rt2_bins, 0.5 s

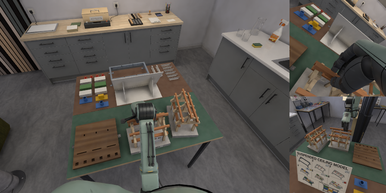R 402 399 254, 1 1 -100, 57 82 1, 7, tips 20 42 148, 31 68 150, 8 69 150, -13 51 67. Base. Head 42 47. Camera 88 53 951, 50 46 -74, 68 -74 0

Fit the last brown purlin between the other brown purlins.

0 127 128 119 122 125 129 255 128 128 128 128 128 128 128 128 128 128 128 128 128 128 128 128 128
